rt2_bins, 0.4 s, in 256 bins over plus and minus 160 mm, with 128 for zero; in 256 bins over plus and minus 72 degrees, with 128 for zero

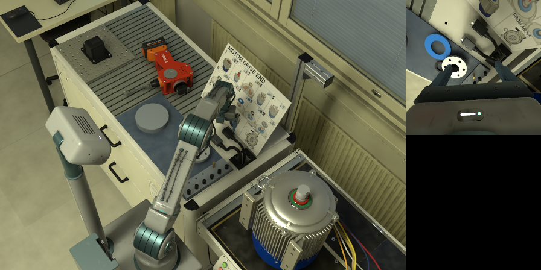R 587 278 160, 0 -1 -100, 67 -74 1, 102. Base. Camera -273 -620 1798, 38 45 -81, 78 -63 2

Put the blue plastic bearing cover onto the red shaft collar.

0 95 186 86 128 127 117 2 128 128 128
